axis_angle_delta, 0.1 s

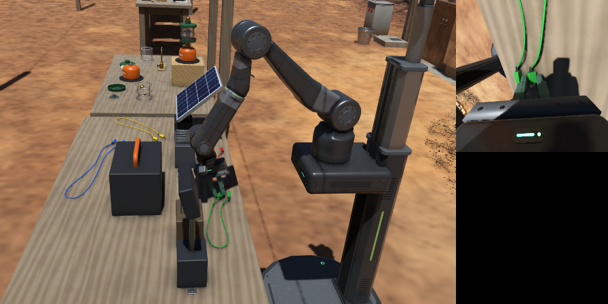R 472 52 22, -33 5 -94, 93 -12 -34, 19. Base. Camera 641 1390 864, -13 -88 -45, -99 11 6

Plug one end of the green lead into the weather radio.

position: -0.8 0.1 -0.5; rotation: -0.15 -0.99 0.00 7.0; gripper: 1.9
base: 0.0 0.0 0.0
